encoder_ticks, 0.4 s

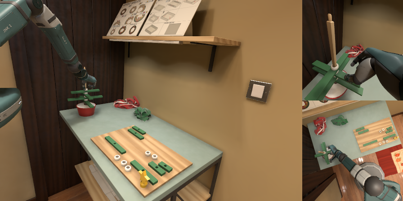R joints -54 40 104 -12 45, 414 541 217, -17 49 -85, 94 33 0, 19, tips 15 23 124, 15 72 125, 6 43 73. Torso joints 756. Base. Camera 414 -659 520, 35 88 -30, 93 -35 8
1436,2505,3236,1915,2564,19,15,23,124,15,72,125,6,43,73,756,0,0,2048

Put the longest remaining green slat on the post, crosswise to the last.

1530,2471,3360,1881,2429,22,15,22,124,15,72,125,6,44,74,756,0,0,2048
